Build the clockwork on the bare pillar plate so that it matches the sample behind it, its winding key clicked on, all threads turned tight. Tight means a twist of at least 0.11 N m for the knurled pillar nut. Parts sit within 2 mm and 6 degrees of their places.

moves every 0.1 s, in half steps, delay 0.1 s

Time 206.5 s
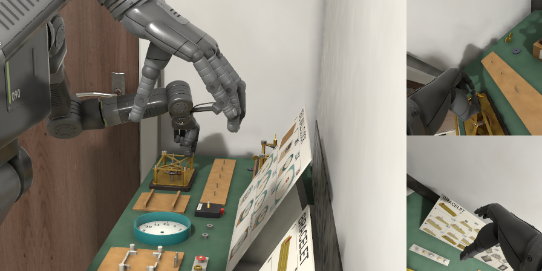C517 R496547428500600500599500488096t515488623i521606624m504606625r487607622l472604602e419547399 L493642675500600500484500401007t517469606i518437607m507456574r490459566l479461560e410605642

hold
L489500491
L481500484
L495500486
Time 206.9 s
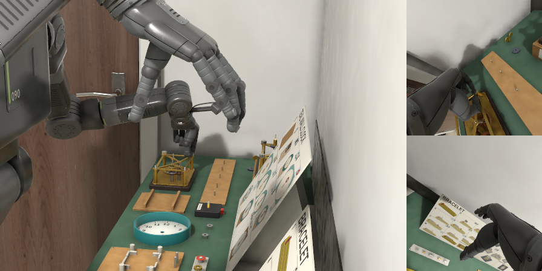C517 R496547428500600500599500487096t515488623i521606624m504606625r487607622l472604602e419547399 L491642674500600500484500401009t517469606i518435608m507456574r490459566l479461560e409606642

L517500489
L525500486
L524500482i500505499
L520500496
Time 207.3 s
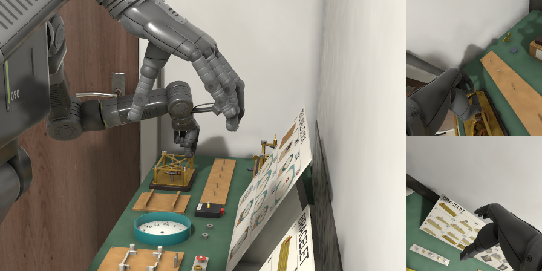C517 R496547428500600500599500488096t515488623i521606624m504606625r487607622l472604602e419547399 L494642672500600500484500401010t517469606i517432609m507456574r490459566l479461560e412606641

L515500515i501508498
L508498527i501507498
L500496528i500501500
L485498517i500498500
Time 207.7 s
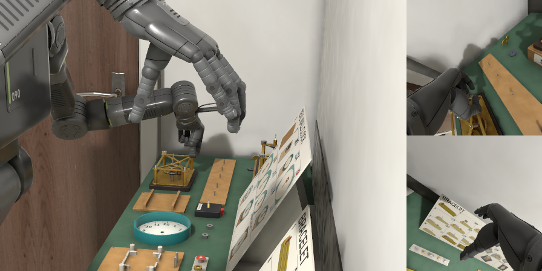C517 R496547428500600500599500487096t515488623i521606624m504606625r487607622l472604602e419547399 L496642676500600500484500401006t517469607i518440607m507456574r490459566l479461560e414605642

L473500510
L471500510
L475500516
L480502502t496497498
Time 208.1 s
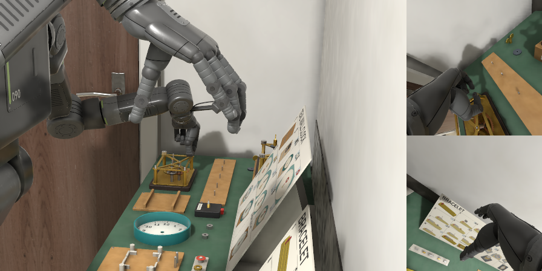C517 R496547427500600500599500487096t515488623i521606624m504606625r487607622l472604602e419547399 L492641677500600500483500401010t520472608i518437608m507456574r490459566l479461560e410605642

L485502485
L492502475
L502500474e498502498
L515500483t501500500
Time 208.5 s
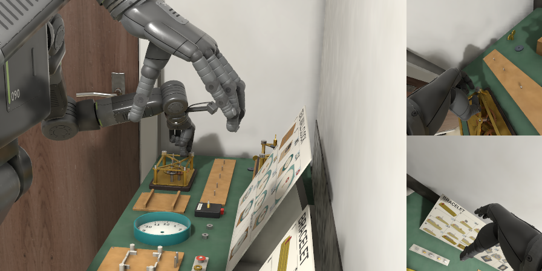C517 R496547428500600500599500488096t515488623i521606624m504606625r487607622l472604602e419547399 L490642674500600500484500401007t517469606i518437608m507456574r490459566l479461560e407606641

L529498490t501501501
L531498486
L525498482
L518500495i501506498
